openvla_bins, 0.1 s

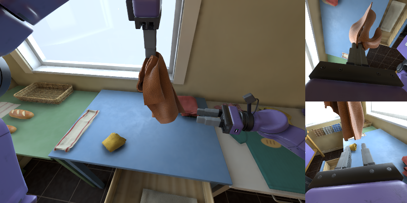R 182 55 433, -94 -9 32, 30 -63 72, 31. L -5 -140 321, 2 63 78, -11 77 -62, 4. Base. Head 9 41. Camera 1453, 0 -75 -66

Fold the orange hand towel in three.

126 126 126 128 129 127 84 128 128 128 128 128 128 3 128 128 128 128 128
